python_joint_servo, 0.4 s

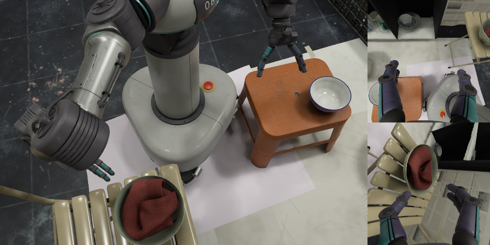R joints 111 61 -67 127 -81 103 -10, 80 -393 580, 80 0 -60, 60 0 80, 54, tips 0 -33 96, 8 33 96, -8 33 97. L joints 75 38 95 132 51 65 -44, 301 4 634, 40 -51 -77, -78 -62 1, 83, tips 0 50 96, 8 -50 97, -8 -50 97. Torso joints 23. Camera 386 -496 1278, -28 38 -88, 85 52 -5
right.servo_j([1.938, 1.068, -1.172, 2.218, -1.421, 1.803, -0.176])
right.gripper.move(0.054)
right.move_thumb(0.000, -0.033, 0.096)
right.move_index(0.008, 0.033, 0.096)
right.move_middle(-0.008, 0.033, 0.097)
left.servo_j([1.307, 0.672, 1.657, 2.303, 0.883, 1.128, -0.763])
left.gripper.move(0.083)
left.move_thumb(0.000, 0.050, 0.096)
left.move_index(0.008, -0.050, 0.097)
left.move_middle(-0.008, -0.050, 0.097)
torso.move(0.023)

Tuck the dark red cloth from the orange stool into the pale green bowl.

right.servo_j([1.951, 1.070, -1.195, 2.219, -1.434, 1.811, -0.176])
right.gripper.move(0.055)
right.move_index(0.008, 0.033, 0.097)
right.move_middle(-0.008, 0.032, 0.097)
left.servo_j([1.309, 0.672, 1.658, 2.303, 0.886, 1.129, -0.764])
